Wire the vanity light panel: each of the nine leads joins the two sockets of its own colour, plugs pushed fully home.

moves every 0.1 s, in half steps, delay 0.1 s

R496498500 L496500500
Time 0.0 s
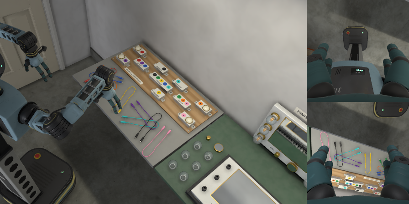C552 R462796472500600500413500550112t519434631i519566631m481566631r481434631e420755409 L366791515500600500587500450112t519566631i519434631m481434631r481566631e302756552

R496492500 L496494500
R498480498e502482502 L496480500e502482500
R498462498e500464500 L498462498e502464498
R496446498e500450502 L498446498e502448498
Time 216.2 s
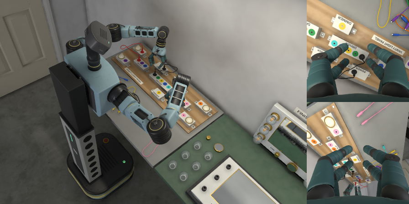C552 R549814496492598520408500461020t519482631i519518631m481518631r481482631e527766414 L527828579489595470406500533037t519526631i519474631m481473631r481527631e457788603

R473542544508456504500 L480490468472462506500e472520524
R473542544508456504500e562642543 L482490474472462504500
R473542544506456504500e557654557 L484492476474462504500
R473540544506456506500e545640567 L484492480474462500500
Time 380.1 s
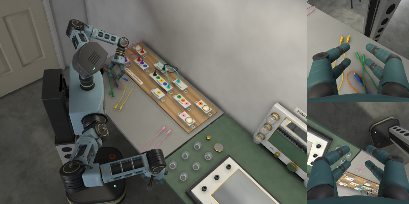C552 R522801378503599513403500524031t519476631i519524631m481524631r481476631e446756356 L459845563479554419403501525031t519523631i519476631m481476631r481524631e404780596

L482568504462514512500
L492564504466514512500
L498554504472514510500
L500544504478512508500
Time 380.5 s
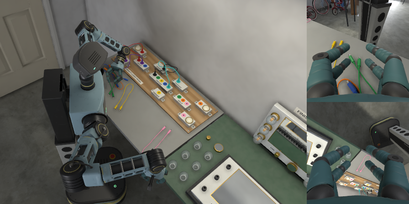C552 R522801378503599513403500524031t519476631i519524631m481524631r481476631e446756356 L457855564470535411405500532031t519523631i519476631m481476631r481524631e415784601

L500530502486508506500
L500520500492506504500
hold
L498504500
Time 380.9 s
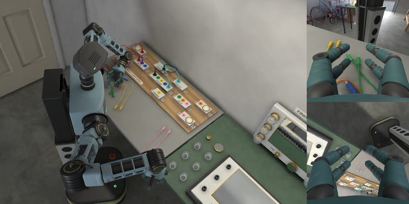C552 R522801378503599513403500524031t519476631i519524631m481524631r481476631e446756356 L457860564464526410407500537031t519523631i519476631m481476631r481524631e427789603

L498500500500500500500
L498500500
hold
L498500498t500496500i500505500m500505500r500495500
L492504492502498498500t500492498i500512497m500512497r500488497
L488508486504498498500t500496500i500504500m500504500r500496500
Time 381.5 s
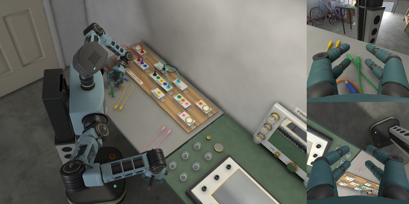C552 R522801378503599513403500524031t519476631i519524631m481524631r481476631e446756356 L457860564464526410407500537030t519523631i519477631m481477631r481523631e427789603

L482514478506498498500t500490497i500514495m500514495r500486495
L478518476508498498500t500501501i500497501m500497501r500503501
L478522476508498496500r500503501
L478524478
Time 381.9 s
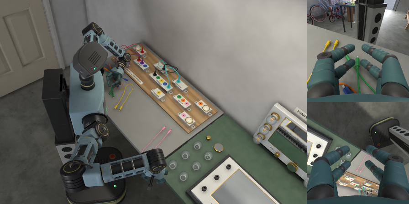C552 R522801378503599513403500524031t519476631i519524631m481524631r481476631e446756356 L454863561466529411407500536013t519515630i519486629m481486629r481514629e424788602

L484526486504498498500
L488524492t500501500
L490520500
L488516504
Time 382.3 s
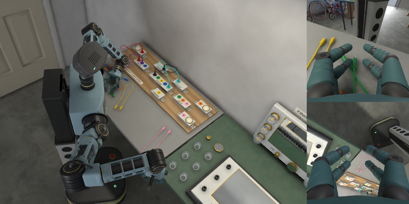C552 R522801378503599513403500524031t519476631i519524631m481524631r481476631e446756356 L452867558467532411406500535021t519519631i519481631m481481631r481518631e425788602

L484512504
L482510506
L480508506m500501500
L478508506
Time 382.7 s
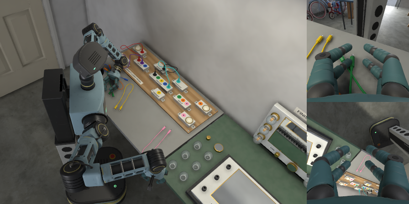C552 R522802378503599513403500524031t519476631i519524631m481524631r481476631e446756356 L450869559467532411406500535022t519519631i519481631m481477631r481518631e425789602

L478508506m500506499
L478508506m500509499
L486508504m500512498
L492508502m500515498
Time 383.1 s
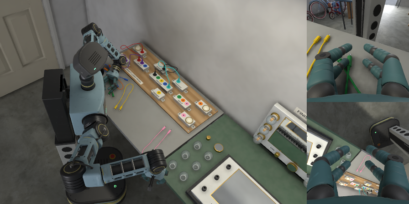C552 R522802378503599513403500524031t519476631i519524631m481524631r481476631e446756356 L448869560468532411406502535022t519519631i519481631m481471632r481518631e424788602

L496510500m500517497
L496510500m500519497
Lm500520496
L494508502m500521496
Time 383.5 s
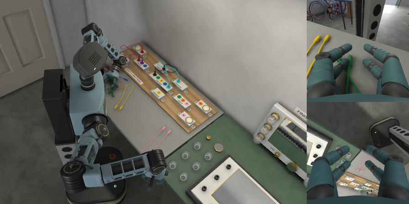C552 R522802378503599513403500524031t519476631i519524631m481524631r481476631e446756356 L448869560468532411406502535022t519519631i519481631m481473632r481518631e424788602

L492508502m500521495
Lm500521494
Lm500518494
Lm500499500
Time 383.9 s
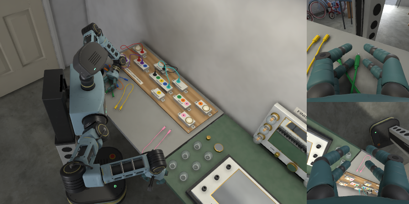C552 R522802378503599513403500524031t519476631i519524631m481524631r481476631e446756356 L448870560467532411406501535022t519519631i519481631m481489629r481518631e424789602

Lm500491503
L500500498m500489503
L502500498m500491502
hold
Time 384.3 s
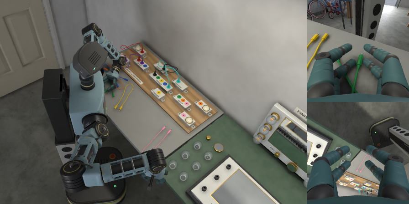C552 R522801378503599513403500524031t519476631i519524631m481524631r481476631e446756356 L448870560467532411406500535022t519519631i519481631m481486630r481519631e424789602

hold
hold
hold
hold
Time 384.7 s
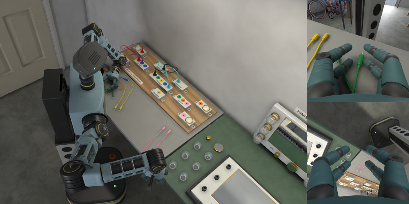C552 R522801378503599513403500524031t519476631i519524631m481524631r481476631e446756356 L448870560467532411406500535022t519519631i519481631m481482631r481519631e425789602

hold
hold
L498500500500504500500
L498502500500510500500
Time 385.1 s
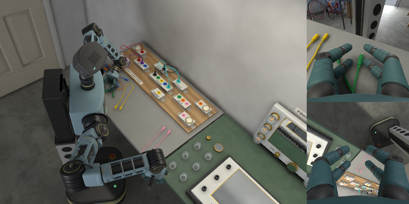C552 R522801378503599513403500524031t519476631i519524631m481524631r481476631e446756356 L448870560467532411406500535022t519519631i519481631m481481631r481519631e425789602

L498502500500514500500
L498502502500518500500
L498500502500520500500
L500500502500522500500
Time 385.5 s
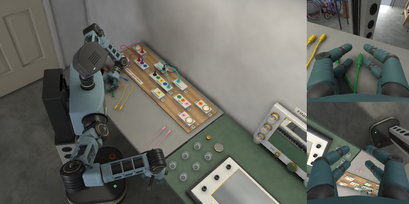C552 R522801378503599513403500524031t519476631i519524631m481524631r481476631e446756356 L448871560461532414409500541022t519519631i519481631m481481631r481519631e427790603

L500500500500520500500
L498500500500518500500
L498500500500514500500
L498500500500510500500
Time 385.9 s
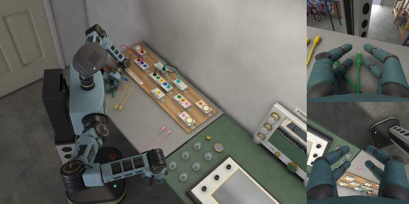C552 R522801378503599513403500524031t519476631i519524631m481524631r481476631e446756356 L447871560451532419415500552022t519519631i519481631m481481631r481519631e430791603

hold
hold
hold
hold
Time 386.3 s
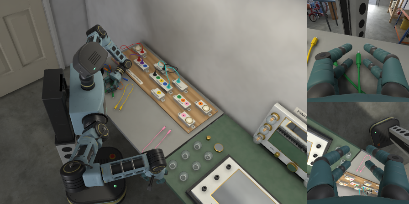C552 R522801378503599513403500524031t519476631i519524631m481524631r481476631e446756356 L447871560447531421417500556022t519519631i519481631m481481631r481519631e431792603

L498500500
L496502500m500499501
hold
hold
hold
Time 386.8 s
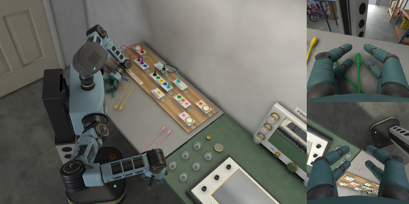C552 R522801378503599513403500524031t519476631i519524631m481524631r481476631e446756356 L447871560447532421417500556022t519519631i519481631m481481631r481519631e431792603

hold
L498500500
L498498500
Lr500501500
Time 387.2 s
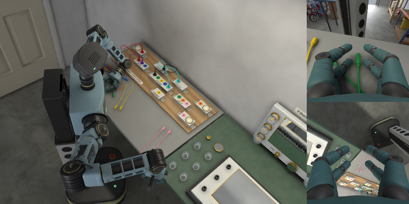C552 R522802378503599513403500524031t519476631i519524631m481524631r481476631e446756356 L447871560447532421417500556022t519519631i519481631m481481631r481519631e431792603

hold
hold
hold
Lm500514497r500486497
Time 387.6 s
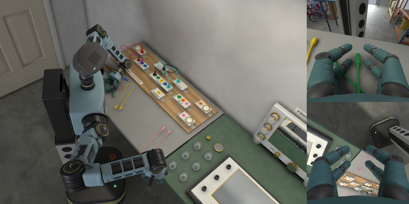C552 R522801378503599513403500524031t519476631i519524631m481524631r481476631e446756356 L447870561447532421417500556022t519519631i519481631m481480632r481520631e431792603

Lm500518493r500483494
Lm500518493r500483494
Lm500517492r500483492
Lm500517492r500483492
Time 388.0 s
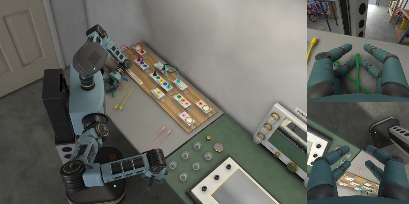C552 R522801378503599513403500524031t519476631i519524631m481524631r481476631e446756356 L447870560447532421417500556022t519519631i519481631m481489630r481512629e431792603

hold
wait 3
L498490502502500498500
L500478502504498496500
L500456504506494494500
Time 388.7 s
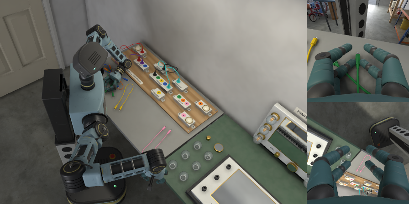C552 R522801378503599513403500524031t519476631i519524631m481524631r481476631e446756356 L447870561447532421417500556022t519519631i519481631m481489630r481511629e430791603

L504434506510492494500
L508412508512488492500e414462487
L516394508514484492500e404464479
L524386508514480492500e406474471
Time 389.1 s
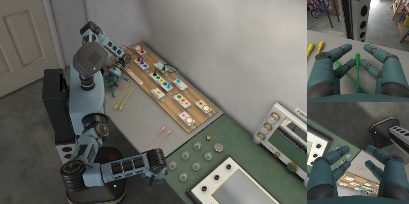C552 R522802378503599513403500524031t519476631i519524631m481524631r481476631e446756356 L449858562453540421414500551022t519519631i519481631m481489630r481511629e416784601

L530382506514478494500
L536382504514476494500
L540382502514476494500
L542384500512476496500
